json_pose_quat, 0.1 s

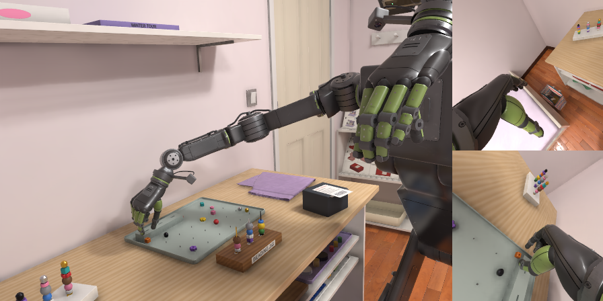R 630 -489 56, 8 -19 -98, 92 39 0, 16, tips 15 25 125, 15 69 126, 6 44 74, -10 40 66, -22 39 60. L 509 227 403, 0 0 -100, -100 0 0, 96, tips 15 12 123, 21 -106 124, 4 -106 125, -13 -107 122, -28 -104 102. Base. Camera 934 502 511, -51 -83 -22, -84 53 -7
{"right": {"position": [0.630, -0.489, 0.056], "rotation": [0.087, 0.551, 0.828, -0.058], "gripper": 0.016, "thumb": [0.015, 0.025, 0.125], "index": [0.015, 0.069, 0.126], "middle": [0.006, 0.044, 0.074], "ring": [-0.010, 0.040, 0.066], "little": [-0.022, 0.039, 0.060]}, "left": {"position": [0.509, 0.227, 0.403], "rotation": [0.001, 0.707, -0.707, -0.001], "gripper": 0.096, "thumb": [0.015, 0.012, 0.123], "index": [0.021, -0.106, 0.124], "middle": [0.004, -0.106, 0.125], "ring": [-0.013, -0.107, 0.122], "little": [-0.028, -0.104, 0.102]}, "base": [0.000, 0.000, 0.000]}

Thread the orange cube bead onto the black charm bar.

{"right": {"position": [0.630, -0.490, 0.054], "rotation": [0.087, 0.549, 0.829, -0.058], "thumb": [0.015, 0.027, 0.124], "index": [0.015, 0.067, 0.125], "middle": [0.006, 0.043, 0.074], "little": [-0.021, 0.039, 0.059]}, "left": {"rotation": [0.000, 0.707, -0.707, 0.000]}}
